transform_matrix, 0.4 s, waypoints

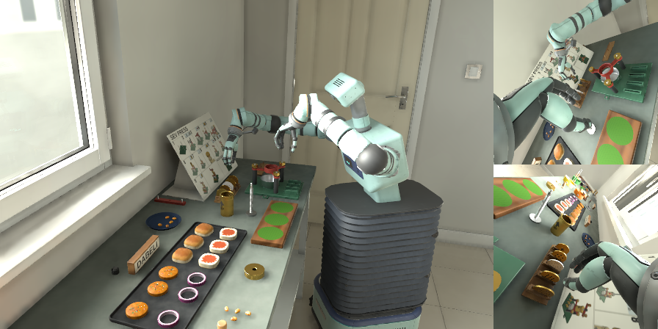R 652 -91 927, 3 5 -100, 59 80 5, 20, tips 13 23 105, 18 56 105, 3 56 105. L 477 138 1059, -1 0 -100, -56 83 0, 40, tips 13 -13 105, 18 -65 106, 4 -66 105. Base. Camera 871 1494 1531, -17 -92 -36, -98 17 1
right matrix: -0.804 0.594 0.026 0.652 0.595 0.802 0.049 -0.091 0.009 0.055 -0.998 0.927; gripper: 0.020; thumb: 0.013 0.023 0.105; index: 0.018 0.056 0.105; middle: 0.003 0.056 0.105
left matrix: -0.827 -0.562 -0.005 0.477 -0.562 0.827 -0.005 0.138 0.007 -0.001 -1.000 1.059; gripper: 0.040; thumb: 0.013 -0.013 0.105; index: 0.018 -0.065 0.106; middle: 0.004 -0.066 0.105
base: 0.000 0.000 0.000

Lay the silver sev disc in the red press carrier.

right matrix: -0.906 0.423 0.027 0.673 0.424 0.903 0.067 -0.038 0.004 0.072 -0.997 0.892; thumb: 0.012 0.023 0.105; middle: 0.003 0.056 0.106
left matrix: -0.705 -0.709 -0.003 0.490 -0.709 0.705 0.001 0.202 0.002 0.003 -1.000 1.089; gripper: 0.041; middle: 0.003 -0.065 0.105
